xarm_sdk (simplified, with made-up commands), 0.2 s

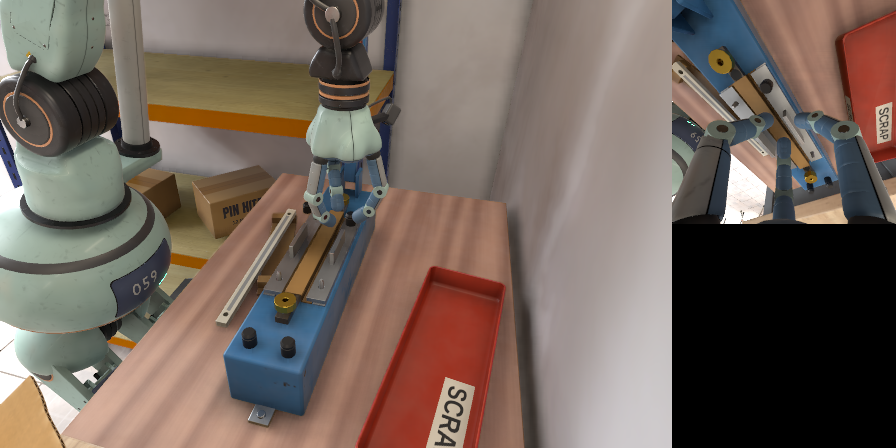R 404 13 134, 0 0 -100, 55 -84 0, 28, tips 0 -22 147, 19 11 146, -19 11 147. Base. Camera 570 -490 453, -28 79 -54, 94 33 1
arm.set_servo_cartesian([404.0, 13.3, 134.0, 179.8, 0.1, 33.4])
arm.set_gripper_position(170)
arm.move_thumb(0.0, -22.3, 146.9)
arm.move_index(19.2, 11.0, 146.1)
arm.move_middle(-19.2, 11.0, 146.6)
base.move(0.0, 0.0, 0.0)

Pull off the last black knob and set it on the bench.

arm.set_servo_cartesian([401.9, 50.2, 125.2, 180.2, -0.1, 33.4])
arm.move_thumb(0.0, -22.9, 147.0)
arm.move_index(19.3, 11.8, 146.2)
arm.move_middle(-19.0, 11.0, 146.7)
